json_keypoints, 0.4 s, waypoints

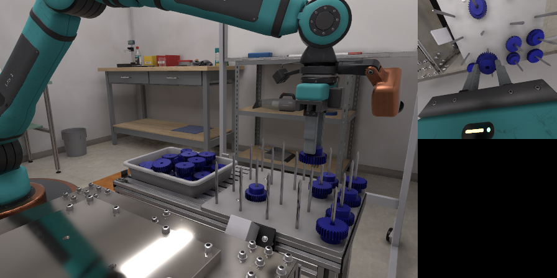R 1006 -42 147, 0 0 -100, 33 94 0, 35. Camera 960 -615 300, -27 93 -25, 96 28 -1
{"arm": {"points": [1006.1, -42.2, 267.1, 997.0, -68.2, 147.1, 1015.1, -16.7, 147.0]}}

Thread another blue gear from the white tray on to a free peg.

{"arm": {"points": [1006.0, -40.1, 259.9, 998.4, -61.8, 139.9, 1013.6, -18.8, 139.8]}}
